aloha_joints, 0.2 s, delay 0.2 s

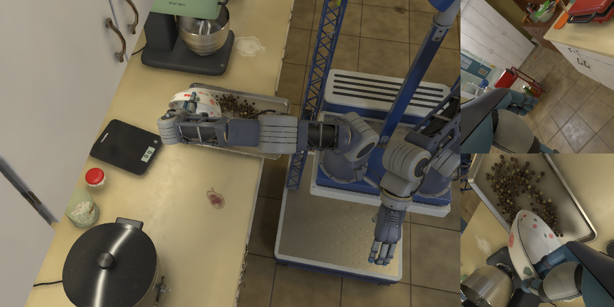R joints 46 49 -48 85 -25 66 -73, 150 -649 200, -100 -1 7, -7 0 -100, 0, tips 13 33 104, 18 43 106, 3 44 104, -10 46 101. L joints -37 0 1 99 -27 54 49, 589 -99 349, 0 0 -100, -100 0 0, 81, tips 13 10 103, 18 -89 104, 3 -89 105, -11 -90 102. Torso joints 560. Camera 1013 -343 1341, -51 -11 -86, -20 98 -1
[-0.643, -0.002, 0.021, 1.729, -0.478, 0.938, 0.856, 1.00, 0.013, 0.010, 0.103, 0.018, -0.089, 0.104, 0.003, -0.089, 0.105, -0.011, -0.090, 0.102, 0.797, 0.854, -0.845, 1.481, -0.429, 1.156, -1.276, 0.00, 0.013, 0.033, 0.104, 0.018, 0.043, 0.106, 0.003, 0.044, 0.104, -0.010, 0.046, 0.101, 0.560]

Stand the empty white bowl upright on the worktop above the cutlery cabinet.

[-0.643, -0.002, 0.020, 1.729, -0.477, 0.938, 0.856, 1.00, 0.013, 0.010, 0.103, 0.018, -0.089, 0.104, 0.003, -0.089, 0.105, -0.011, -0.090, 0.102, 0.887, 0.719, -0.727, 1.406, -0.260, 1.223, -1.407, 0.00, 0.016, 0.066, 0.085, 0.015, 0.020, 0.093, 0.004, 0.038, 0.101, -0.010, 0.043, 0.101, 0.560]
